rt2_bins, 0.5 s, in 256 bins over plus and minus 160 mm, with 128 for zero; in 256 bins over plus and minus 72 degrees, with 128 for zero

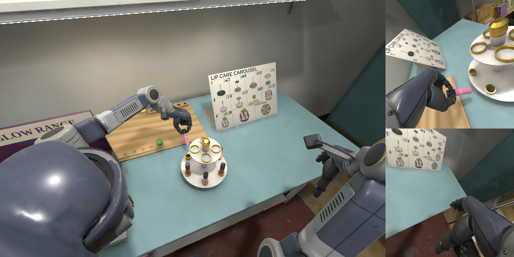R 479 -115 256, 0 0 -100, 100 0 0, 96, tips 15 -12 123, 21 106 124, 4 106 125, -13 107 122, -28 104 102. L 515 375 112, -5 -11 -99, -84 54 -2, 4, tips 16 -34 123, 17 -62 125, 6 -45 63, -10 -42 56, -22 -41 51. Base. Head 34 45. Camera 101 47 665, 58 39 -71, 56 -83 0

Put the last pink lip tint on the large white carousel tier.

0 128 128 128 128 128 128 0 128 128 128 128 128 128 128 128 128 128 128 128 128 128 128 104 117 139 147 115 79 255 128 128 128 128 128 128 128 128 128 128 128 128 128 128 128 128 128 128 128 128
